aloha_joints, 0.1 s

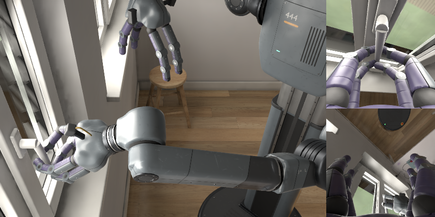R joints -2 132 13 114 -48 81 117, 475 -255 1414, -1 0 -100, 0 100 0, 151, tips 22 -87 176, 22 87 176, -22 87 176, -22 -87 176. L joints 54 1 -39 65 -128 49 -91, 817 -236 1302, 54 -70 -47, -65 -70 29, 4, tips 22 7 174, 22 -16 177, -22 -20 178, -22 -8 165. Torso joints 876. Camera 982 308 1889, -53 -54 -65, -71 71 0
[0.949, 0.019, -0.685, 1.129, -2.230, 0.850, -1.595, 0.03, 0.022, 0.007, 0.174, 0.022, -0.016, 0.177, -0.022, -0.020, 0.178, -0.022, -0.008, 0.165, -0.040, 2.304, 0.230, 1.998, -0.835, 1.411, 2.044, 1.00, 0.022, -0.087, 0.176, 0.022, 0.087, 0.176, -0.022, 0.087, 0.176, -0.022, -0.087, 0.176, 0.876]

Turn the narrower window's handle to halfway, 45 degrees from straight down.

[0.918, -0.020, -0.659, 1.149, -2.158, 0.856, -1.541, 0.00, 0.022, -0.011, 0.163, 0.022, 0.024, 0.154, -0.022, 0.024, 0.154, -0.022, -0.017, 0.160, -0.037, 2.302, 0.229, 1.999, -0.836, 1.412, 2.045, 1.00, 0.022, -0.087, 0.176, 0.022, 0.087, 0.176, -0.022, 0.087, 0.176, -0.022, -0.087, 0.176, 0.877]
